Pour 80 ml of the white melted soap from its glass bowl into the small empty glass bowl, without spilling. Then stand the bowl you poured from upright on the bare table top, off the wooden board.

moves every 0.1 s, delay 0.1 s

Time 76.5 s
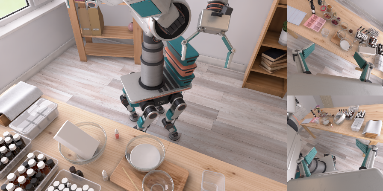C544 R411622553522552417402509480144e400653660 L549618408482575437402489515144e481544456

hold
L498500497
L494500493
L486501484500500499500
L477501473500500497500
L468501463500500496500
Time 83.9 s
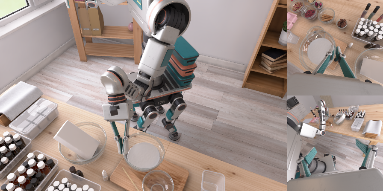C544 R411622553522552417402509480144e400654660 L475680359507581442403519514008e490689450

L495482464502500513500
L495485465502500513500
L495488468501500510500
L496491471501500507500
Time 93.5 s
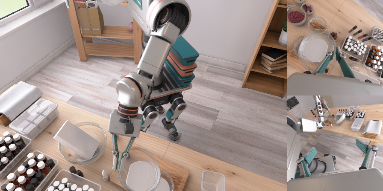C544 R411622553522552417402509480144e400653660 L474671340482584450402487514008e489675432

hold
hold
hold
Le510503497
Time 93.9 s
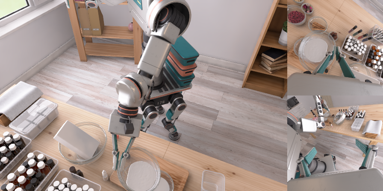C544 R411622553522552417402509480144e400653660 L474671340482584450402487514008e489675432

Le523506492
Le534507489
Le539506487
Le542504486
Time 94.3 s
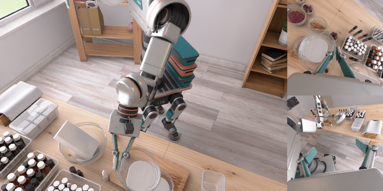C544 R411622553522552417402509480144e400653660 L474671340482584449402487514008e495677430

L500498504e541504487
L499498508e530503492
L495497516499501496500e524504496
L493497523499500493500e523503497
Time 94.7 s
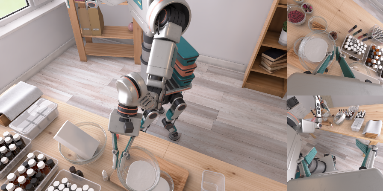C544 R411622553522552417402509480144e400654660 L473670343483584449402489514008e506678427

L491499528498500488500e525502495
L489502530497500485500e529498492
L488505530497501483500e535492486
L487506529497501482500e551473471
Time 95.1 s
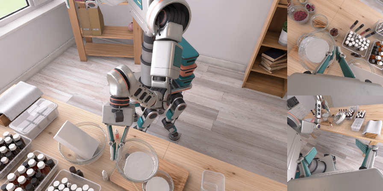C544 R411622553522552417402509480144e400653660 L469671352497584446401505514008e515678425

L488508531497501481500e563450456
L489511534497501480500e559429449
L491512540497501482500e543422453
L492510547498502486500e524427462
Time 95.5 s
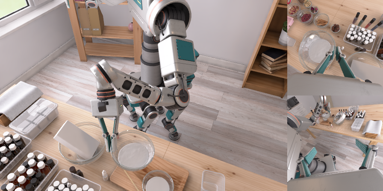C544 R411622553522552417402509480144e401653660 L465674362511581442404523514008e531660411

L492506552499503490500e510434471
L490503558500505494500e500446478
L487500562501507496500e492454484
L483499565501510498500e483464488
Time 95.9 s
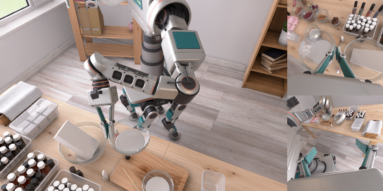C544 R411622553522552417402509480144e401653660 L461676380514579441407530519008e533641403

L478497565501512498500e474469490
L472496563501515499500e467476493
L466494560501516499500e459481495
L460493556501518499500e453485499
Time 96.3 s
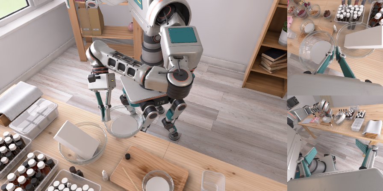C544 R411622553522552417402509480144e401653660 L453676401505580440411531533008e523633401

L454492554500519499500e448490502
L450491551500520499500e445495507
L447491549499521499500e445500510
L445492545499521499500e448505513
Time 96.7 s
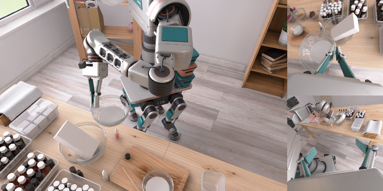C544 R411622553522552417402509480144e400653660 L437674418492580441420531552008e506631403

L442494542500521499500e450509516
L439496538500520499500e452512519
L437498534500519499500e455515521
L436503530499517500500e457518524
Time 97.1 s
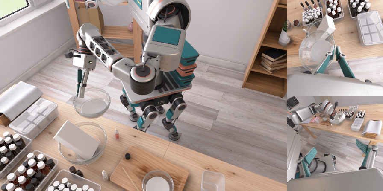C544 R411622553522552417402509480144e400653660 L415673432478580445436531570008e490635409

L438511527499515500500e462524526
L447525522499511500500e472537528
L460538516499508500500e484546527
L476545509499505500500e496547523
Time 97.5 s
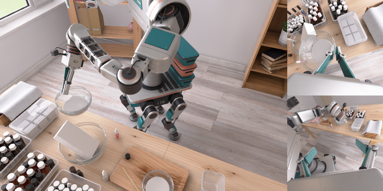C544 R411622553522552417402509480144e401653660 L400679438472581448444530577008e480646418

L488544505e505544519
L495538502e509538516
L499532500e509530513
L500526500e508522509
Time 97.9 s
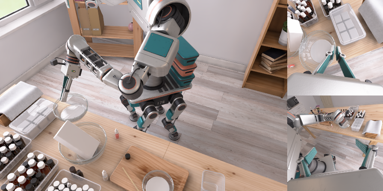C544 R411622553522552417402509480144e401653660 L397693439470580449446530579008e482660424

L500520499e506514505
L501514500e503508503
L501508500e502504502
Le500501501
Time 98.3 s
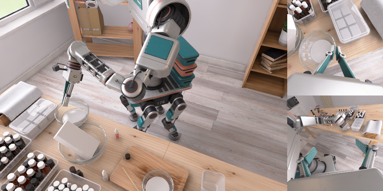C544 R411622553522552417402509480144e400653660 L397699439470580449446530579008e484664426

hold
L500499500498500499500
hold
hold
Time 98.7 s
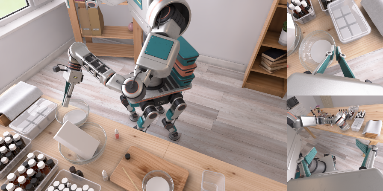C544 R411622553522552417402509480144e401653660 L397699439470580448446530578008e484665426

hold
L500501501
L500503501
L500505501
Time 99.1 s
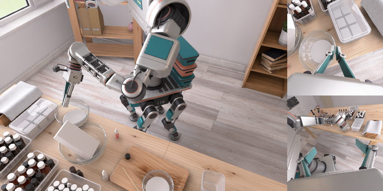C544 R411622553522552417402509480144e401653660 L397700439470580448446531578008e484665426

L500505500
L501506500
L501507500
L500498500
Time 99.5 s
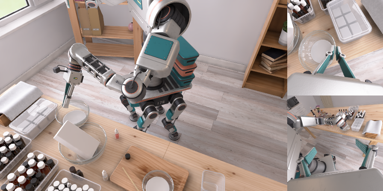C544 R411622554522552417402509480144e401653660 L397702440470580447446532578007e484666427

hold
hold
L501497500
hold
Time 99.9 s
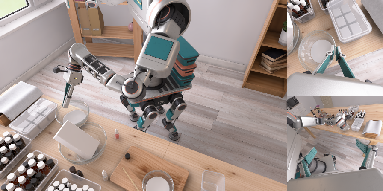C544 R411622553522552417402509480144e401653660 L397701439470580448446531578007e484666427

hold
L500500500500500500526
hold
hold
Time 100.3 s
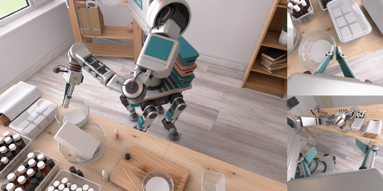C544 R411622554522552417402509480144e401653660 L397701439470580448446530578026e485666427

L501501500
L501500500
L502496502
L503492506
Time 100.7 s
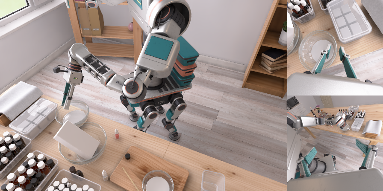C544 R411622553522552417402509480144e401653660 L397701439470580448446531578034e485666426

L507482512
L510472518500500500503
L514462524
L516456529500500500523
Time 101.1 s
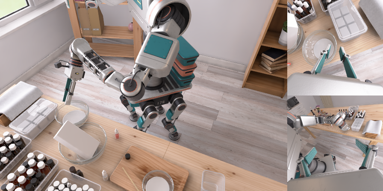C544 R411622553522552417402509480144e401653660 L400693444469580448446530578037e481660424

L517455529
L516458527500500499530
L513467521500499499500
L509477515
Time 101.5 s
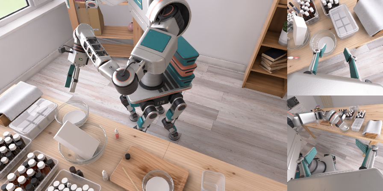C544 R411622553522552417402509480144e401653660 L405678454469579448446531578080e474645421

L505487509
hold
L501497501
hold
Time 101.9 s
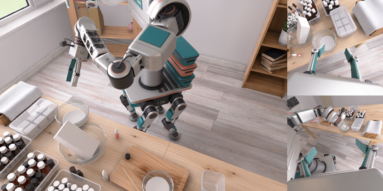C544 R411622553522552417402509480144e401653660 L406676456470580448446531578080e472640421

hold
hold
hold
hold
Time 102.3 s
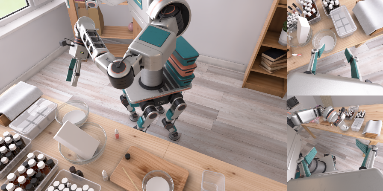C544 R411622553522552417402509480144e401653660 L406676455470580448446531578080e472639421

hold
hold
hold
hold
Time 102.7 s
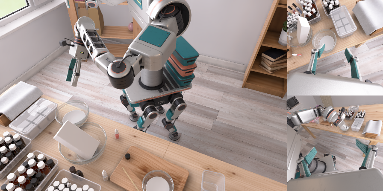C544 R411622553522552417402509480144e401653660 L406676455470580448446531578080e472639421

hold
hold
hold
hold
